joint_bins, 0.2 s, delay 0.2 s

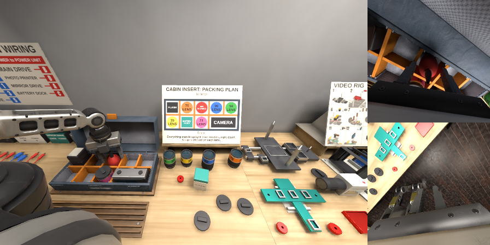R joints 84 80 -60 120 102 -111 42, 330 -351 272, 0 0 -100, 0 -100 0, 22. L joints 72 105 -95 111 86 -68 57, 260 505 68, 0 0 -100, 77 -64 0, 62. Torso joints 465. Base. Head 31 34. Camera 115 46 506, 70 43 -57, 52 -85 0

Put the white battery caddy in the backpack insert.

128 128 128 128 128 128 128 52 131 134 141 133 134 112 124 144 128 128 128 128 128 128
